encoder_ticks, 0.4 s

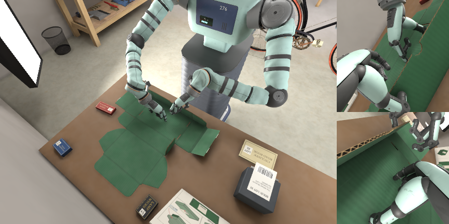R joints 53 29 -49 74 103 -74 -33, 504 -45 12, 0 2 -100, 0 100 2, 54, tips 15 -7 102, 13 82 105, 5 37 63. L joints 46 36 -60 117 36 -89 85, 454 43 59, 18 -1 -98, -92 36 -17, 33, tips 14 -7 92, 13 -70 91, 5 -37 62. Torso joints 247. Base. Camera 850 299 761, -44 -35 -83, -57 82 -5
2652,2383,1493,2893,3221,1209,1673,54,15,-7,102,13,82,105,5,37,63,2566,2460,1360,3381,2462,1035,3017,33,14,-7,92,13,-70,91,5,-37,62,247,0,0,2048

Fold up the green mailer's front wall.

2652,2378,1488,2882,3217,1208,1669,39,17,-7,102,15,75,107,5,37,63,2595,2445,1360,3273,2448,1136,2960,30,11,-11,89,12,-70,91,5,-37,62,247,0,0,2048
